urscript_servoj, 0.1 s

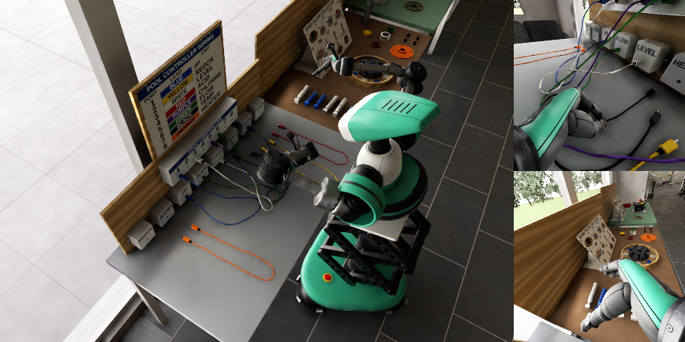R joints 149 86 -111 133 -128 103 -42, 495 -399 263, 70 1 -71, 1 -100 0, 96, tips 15 -12 123, 21 106 124, 4 106 125, -13 107 122, -28 104 102. L joints 121 14 -123 121 -119 98 19, 483 70 15, 59 -13 -80, -20 -98 1, 0, tips 15 -41 124, 17 -51 125, 6 -45 63, -10 -42 56, -22 -41 51. Torso joints 161. Base. Camera -14 975 1353, 32 -52 -79, -85 -53 0
servoj([2.5991, 1.5084, -1.9403, 2.3134, -2.2413, 1.7924, -0.7251]) # right
rq_move(0) # right
set_thumb([0.015, -0.012, 0.123]) # right
set_index([0.021, 0.106, 0.124]) # right
set_middle([0.004, 0.106, 0.125]) # right
set_ring([-0.013, 0.107, 0.122]) # right
set_little([-0.028, 0.104, 0.102]) # right
servoj([2.1150, 0.2503, -2.1548, 2.1037, -2.0690, 1.7158, 0.3363]) # left
rq_move(255) # left
set_thumb([0.015, -0.041, 0.124]) # left
set_index([0.017, -0.051, 0.125]) # left
set_middle([0.006, -0.045, 0.063]) # left
set_ring([-0.010, -0.042, 0.056]) # left
set_little([-0.022, -0.041, 0.051]) # left
set_torso([0.161])
set_base([0.000, 0.000, 0.0000])

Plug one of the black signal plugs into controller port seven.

servoj([2.1129, 0.2551, -2.1509, 2.1668, -2.0568, 1.7524, 0.3938]) # left
set_thumb([0.016, -0.053, 0.119]) # left
set_index([0.019, -0.039, 0.120]) # left
set_ring([-0.011, -0.043, 0.055]) # left
set_base([0.000, 0.000, -0.0001])
